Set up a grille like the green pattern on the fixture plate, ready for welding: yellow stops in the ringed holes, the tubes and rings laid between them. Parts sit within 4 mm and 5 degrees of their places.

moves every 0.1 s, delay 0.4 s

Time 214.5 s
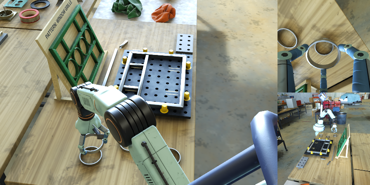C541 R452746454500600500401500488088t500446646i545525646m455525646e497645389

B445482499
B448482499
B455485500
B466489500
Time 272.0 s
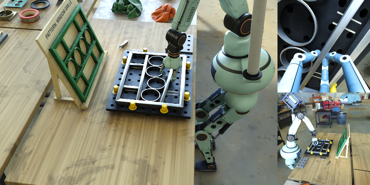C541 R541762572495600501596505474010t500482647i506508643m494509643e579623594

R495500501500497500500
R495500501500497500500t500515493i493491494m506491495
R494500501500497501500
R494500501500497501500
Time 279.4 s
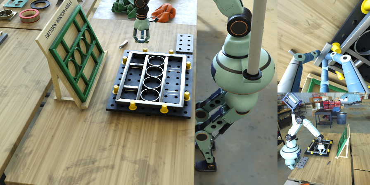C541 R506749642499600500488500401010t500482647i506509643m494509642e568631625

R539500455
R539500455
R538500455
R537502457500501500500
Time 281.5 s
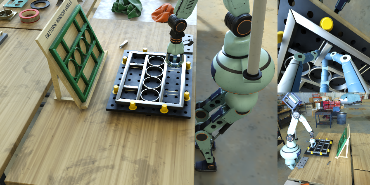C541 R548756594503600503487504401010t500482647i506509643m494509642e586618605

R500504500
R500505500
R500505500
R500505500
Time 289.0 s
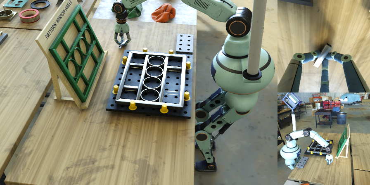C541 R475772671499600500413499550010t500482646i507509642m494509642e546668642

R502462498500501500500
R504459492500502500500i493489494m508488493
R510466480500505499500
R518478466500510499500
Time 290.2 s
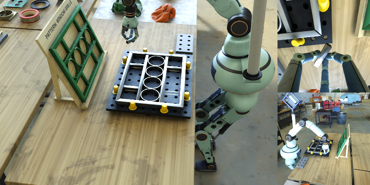C541 R490748643499600500430499572010t500482646i507508642m494509643e560639627

R527499448499514499500
R528500448499515500500
R529500447499515500500t500517492i495488495m506486494
R529500447500515499500
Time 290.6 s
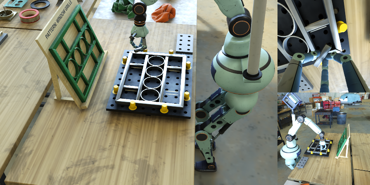C541 R504748617499600501450499587010t500482646i507508642m494508643e570628614

R528500447500515499500
R527500448499515500500
R529500447499515500500
R529500447499515500500
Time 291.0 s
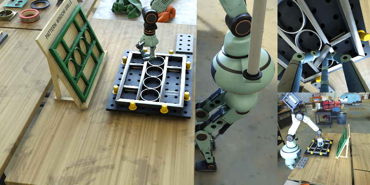C541 R516748597499600501468499595010t500481646i507508642m494508643e575624608

R528500449499515499500
R526500451499515499500
R523504457499513499500
R519511465499510500500
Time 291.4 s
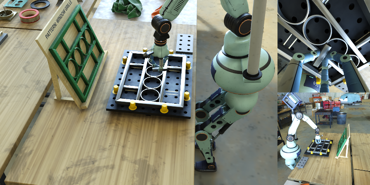C541 R530748571499600501493499600010t500481647i507507643m494507643e582621597

R511516478499506500500
R504516490t500518491i496488495m505486494
R501512497
hold
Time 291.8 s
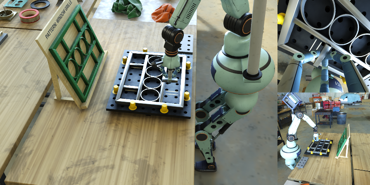C541 R540750552500600500511500599010t500481647i507507643m494507643e583622589

R500501501
R500500501
hold
R500500500499501500500
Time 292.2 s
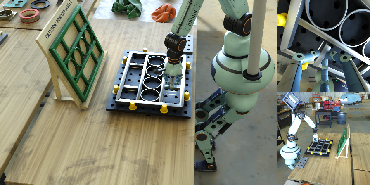C541 R541755550500600500514500599010t500481647i507507643m494507643e581624586

R500501500498501500500i497488495m504486493
R500502500497501500500
R499503500497501500500
R499504500497501500500
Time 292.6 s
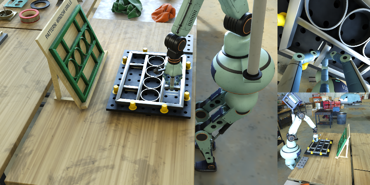C541 R541755550500600499514501599010t500481647i507507643m494507643e581624586

R500505500t500519490m503486494
R501505500
R500505500
R500505500
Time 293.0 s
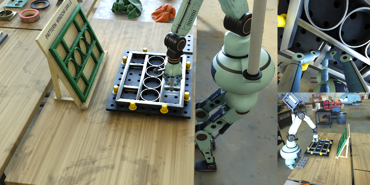C541 R541757550500600495516505599010t500481647i507507643m494507643e580624587

R500505500
R500504500i498488496
R500504500
R500505500
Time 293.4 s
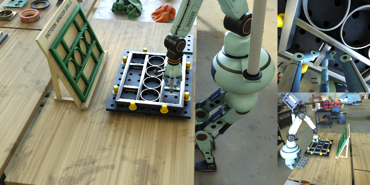C541 R541759550500600494516506599010t500481647i507507643m494507643e579625586

R500505500m502485495
R500504500
hold
hold
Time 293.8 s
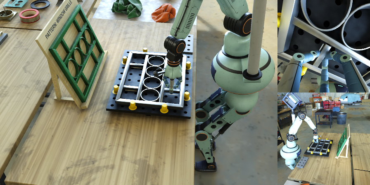C541 R541761549500600494516506599010t500481647i507507643m494507643e578626586

Rt500515493i497495497m504493496
Rt500505498i500497499m501496499
Rt500499500i501500500m499500500
Rt500496500i503501500m497501500
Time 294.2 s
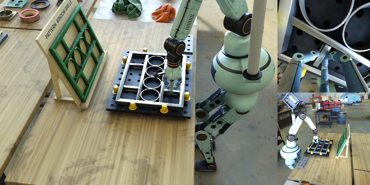C541 R541762550500600494516506599010t500481647i507507643m494507643e577627585

Rm497501500
Rm497501500
hold
Rt500501500i503501501m495502501
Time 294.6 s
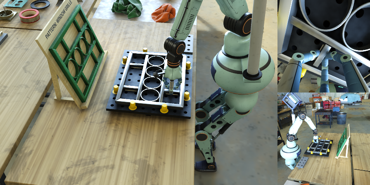C541 R541762550500600494516506599013t500478647i508508643m493508643e577627585

R500499500i506502502m493502502
R500492500i507502503m492502503
R500485500m495501502
R500483500
R500485500i502501501m498500501
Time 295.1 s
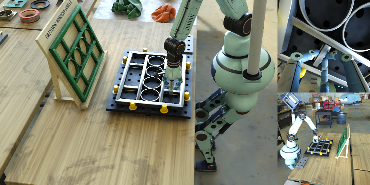C541 R541762550500600494516506599019t500477647i511509643m489510644e577627585

R500491500
Ri502500501
hold
hold
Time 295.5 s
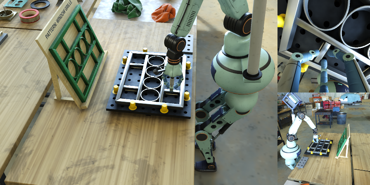C541 R541756550500600494516506599026t500478647i517511646m483511646e581624588

R500492500t500489500i511506500m489506500
R500482501t500477500i521512500m479512500
R505471505501500500500t500476500i521513500m478512500
R510465510i515509500
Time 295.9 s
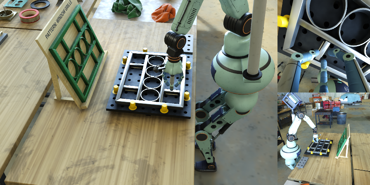C541 R541755550500600494516506599028t500478647i519511647m482511647e581623588

R518466517502500499500
R524470523503500499500m497502500
R526472525503500500500
R525476524503500500500
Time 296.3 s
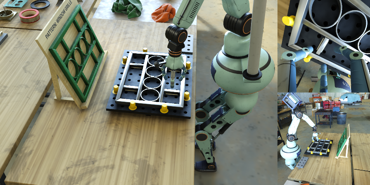C541 R543745551500600495516505599070t500456647i537521647m463521647e586620591

R520483518
R513489512
R505495506
R501499502
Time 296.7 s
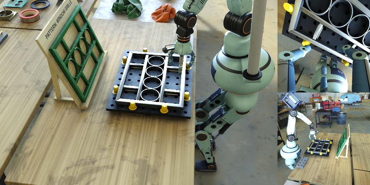C541 R554731562500600499516501599080t500452647i541524647m459524647e604611604

hold
hold
hold
hold
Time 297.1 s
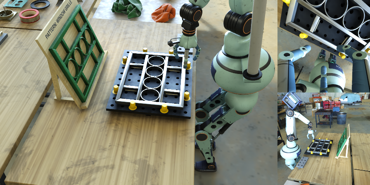C541 R558728566500600499516501599080t500452647i541524647m459524647e609610608

hold
hold
hold
hold
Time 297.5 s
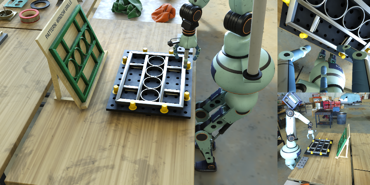C541 R558728566500600500516500599080t500452647i541524647m459524647e609610608

hold
hold
hold
hold
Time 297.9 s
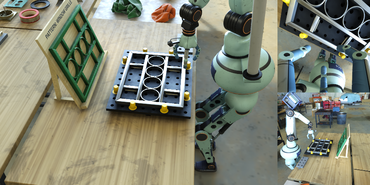C541 R557728566500600500516500599080t500452647i541524647m459524647e609610608

done
